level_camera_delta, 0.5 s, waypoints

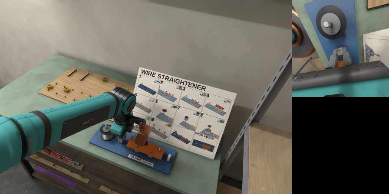R -55 720 529, -1 100 0, 38 0 93, 15. Camera 763, 4 67 74, 100 -7 0

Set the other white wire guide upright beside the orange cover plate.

R499502500500500499493
